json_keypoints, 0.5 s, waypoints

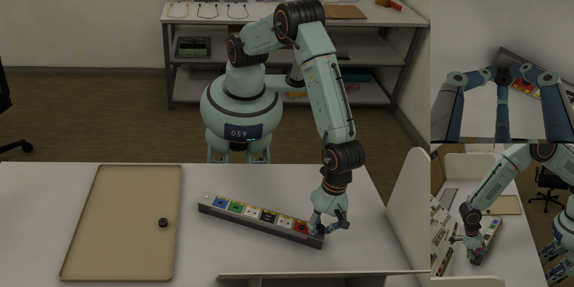R 523 179 64, 2 -1 -100, -40 -92 1, 22, tips 0 -17 146, 17 10 146, -17 10 146. Base. Camera 1164 -128 855, -79 2 -62, 1 100 2
{"arm": {"points": [520.9, 180.7, 184.4, 531.3, 198.0, 64.3, 514.6, 160.0, 64.6], "thumb": [0.0, -16.8, 146.4], "index": [17.1, 10.0, 146.0], "middle": [-16.8, 10.4, 145.8]}, "base": [0.0, 0.0, 0.000]}

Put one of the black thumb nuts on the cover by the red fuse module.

{"arm": {"points": [521.9, 178.2, 183.4, 539.9, 197.5, 63.4, 505.4, 157.5, 63.4], "thumb": [0.0, -22.9, 146.8], "index": [22.3, 13.0, 146.5], "middle": [-20.8, 12.4, 146.1]}, "base": [-0.1, -0.1, 0.000]}
